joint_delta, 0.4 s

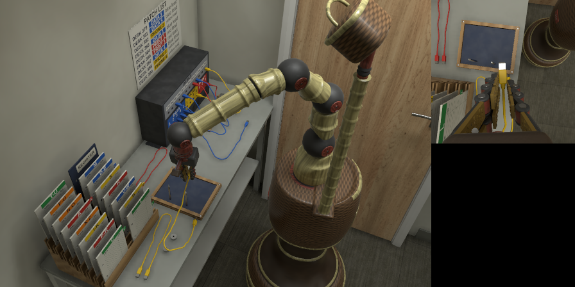R joints -37 1 36 74 -12 77 133, 494 281 1088, 0 -24 -97, -100 4 -1, 13. Torso joints 163. Camera 165 1292 2308, 16 -69 -71, -98 -22 0

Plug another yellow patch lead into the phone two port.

R545414466542478563374487
